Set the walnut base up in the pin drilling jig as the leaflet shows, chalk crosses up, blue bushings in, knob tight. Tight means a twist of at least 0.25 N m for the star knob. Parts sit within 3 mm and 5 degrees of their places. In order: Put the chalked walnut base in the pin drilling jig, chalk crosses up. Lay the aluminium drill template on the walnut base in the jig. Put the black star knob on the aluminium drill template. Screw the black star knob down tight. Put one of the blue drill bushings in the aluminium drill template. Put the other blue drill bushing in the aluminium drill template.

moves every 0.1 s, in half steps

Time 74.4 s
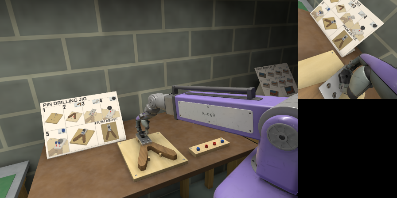C518 R485619461500600499442501582034t516522622i525570623m507571624r492528565l483531556e519565421

R503500497501618498500
R503500497503620499500
R503498497503622499500
R503498499501624498500
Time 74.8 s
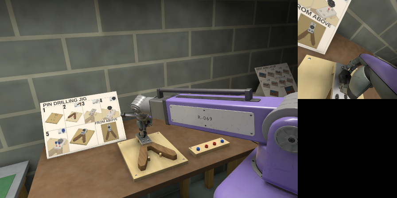C518 R485619461500600500517500598034t515522622i525570623m507571624r492529564l483531556e502565416

R503498499500618500500
R503498499500604500500
R503498497500586500500t510535486
R503498497499568497500
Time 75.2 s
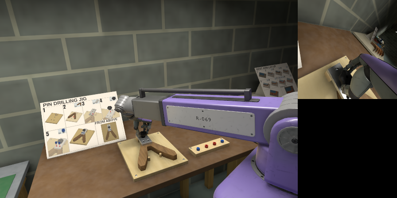C518 R485619461499600501576500565033t509522621i526569623m508571624r492529564l483531556e486566424

R501498496498552499500t515534486i495479494m498477490
R501498498498532499500t517533487
Rt519532487i495480494
Rt520532487
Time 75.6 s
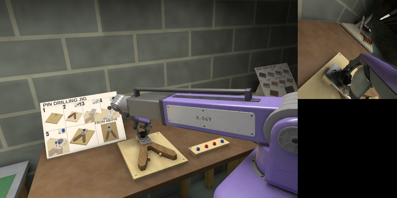C518 R485619461500600501589499545033t507522621i526568623m509571624r492529564l483531556e481566428

Rt521533487
Rt522535485i495479494m496476490
R501498498499512502500t522537483i495478493m496475489
R500498500499526502500t521538483
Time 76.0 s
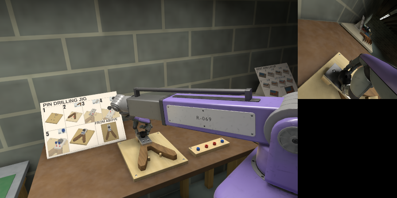C518 R485619461500600500590500544032t510522621i524570623m504567623r492529564l483531556e481566429

R497498501499536502500t520538483i496476493m501481492
R497498503500538500500i496475493m502483493
R497498503500530500500
hold
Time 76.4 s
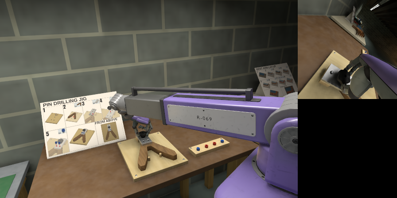C518 R485619460501600500597499524031t510523621i523571623m504566623r492529564l483531556e478566433

hold
Rt516534486i497476493m501484493
Rt510516496i499489498m501493497
Rt500499500i500501500m500501500r500500499
Rr500499500
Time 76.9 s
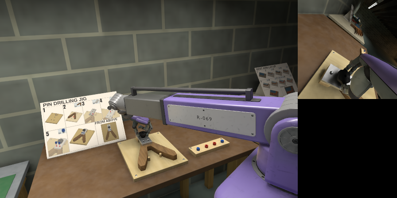C518 R485619460501600500597499522032t508522621i524572623m505567623r492529564l483531556e477566434

Rt501499500i500501500m499500500r499500500
R500498506499500502500t502500500m500499500r500501500
Rt502499500i500501500m500500499r500501500
Rt503496500i500504500m501505499r500500502l500500502
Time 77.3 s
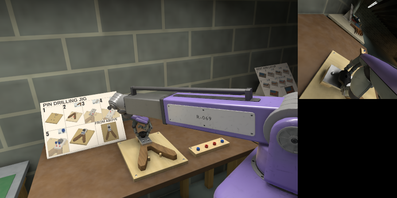C518 R485618461501600500598499521037t509520621i523574623m504570624r492529565l483531556e477566434

Rt505494500i500508499m501509499r499501507l500500508
Rt505492500i500509499m502513499l500500506
Rt503495501i500505500m502509500r500501504l500501507
Rm501504500r500501503l500500503
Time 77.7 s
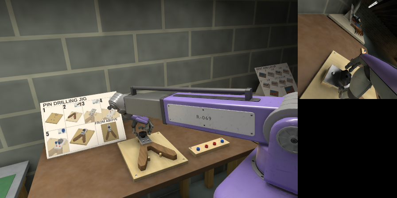C518 R485619461500600500598500522053t514513621i523582623m505581622r492530571l483531562e477566435

Rt501500500r500501503l500500506
Rt501501500l500501506
Rr500501503
Rr500501503
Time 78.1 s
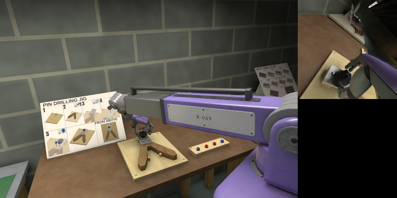C518 R485619461500600500598500522055t515513622i523582623m506583623r492531577l482532569e477566435

Rl500501502
R503494499
R503486499
R503470499
R502456501
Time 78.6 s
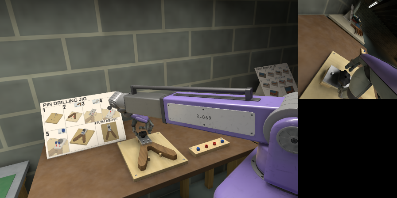C518 R485616461500600500598500522054t515513622i523582623m506583623r492532578l482532570e477564434

R502444501
R502442501
R503450499
R503464499
